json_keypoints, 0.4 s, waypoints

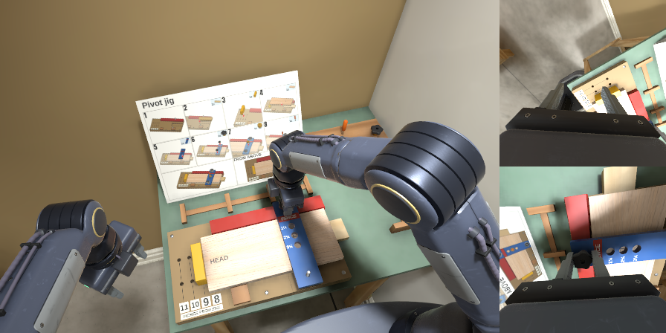R 451 28 937, 0 0 -100, -100 4 0, 34. L 330 393 1040, 0 0 -100, 81 -59 0, 73. Base. Camera 81 178 1673, 57 -10 -82, -23 -97 -4
{"right": {"points": [450.7, 27.8, 1057.2, 477.6, 26.6, 937.2, 424.0, 28.7, 937.2]}, "left": {"points": [329.6, 393.8, 1160.0, 367.1, 366.3, 1040.1, 292.0, 420.6, 1040.0]}, "base": [0.0, 0.0, 0.000]}

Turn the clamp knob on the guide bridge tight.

{"right": {"points": [449.4, 28.4, 1057.5, 471.4, 5.3, 937.5, 427.3, 51.1, 937.5]}, "left": {"points": [329.6, 393.7, 1160.1, 367.1, 366.2, 1040.1, 292.0, 420.5, 1040.0]}, "base": [0.1, 0.1, 0.000]}
